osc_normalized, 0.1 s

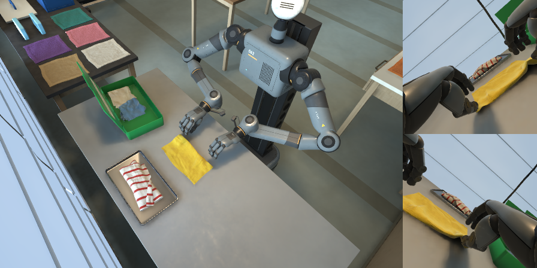R 540 -48 72, 53 2 -85, 85 3 53, 26, tips 17 26 124, 25 68 124, 6 68 125, -14 68 121. L 521 134 75, 54 -4 -84, -84 5 -54, 26, tips 17 -26 123, 25 -68 124, 6 -68 124, -14 -68 121. Base. Camera 1020 594 1106, -40 -45 -80, -77 63 3

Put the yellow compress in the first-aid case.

[0.000, -0.002, 0.037, -0.004, 0.042, -0.006, 0.46, 0.000, 0.000, 0.000, 0.000, 0.000, 0.000, 0.000, 0.000, 0.000, 0.000, 0.000, 0.000, 0.000, 0.000, 0.037, 0.002, 0.048, 0.000, 0.45, 0.000, 0.000, 0.000, 0.000, 0.000, 0.000, 0.000, 0.000, 0.000, 0.000, 0.000, 0.000, 0.000, 0.000, 0.000]
